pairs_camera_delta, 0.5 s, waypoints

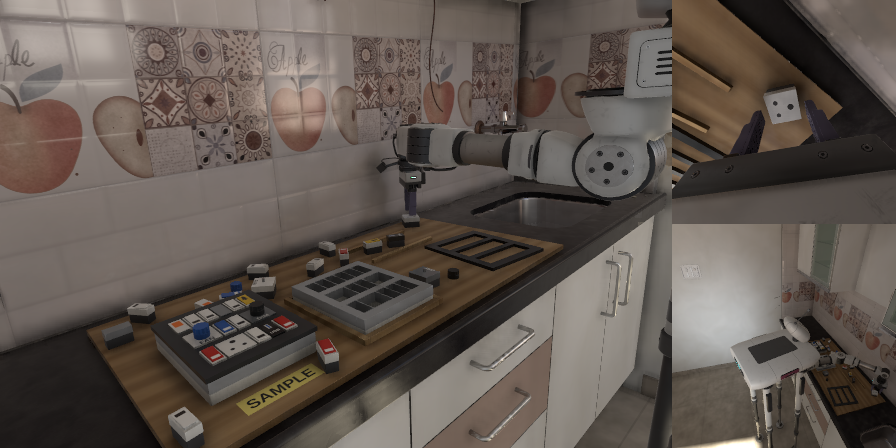R 229 -46 1339, 7 96 26, -3 -26 97, 56. Base. Camera 1219, -7 -96 -27

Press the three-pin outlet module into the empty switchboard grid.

position x=+1 y=+18 z=+5 rotation rx=+0.1 ry=+0.0 rz=+0.0 grip=-26 | base forward=+0 left=+0 turn_left=+0.0
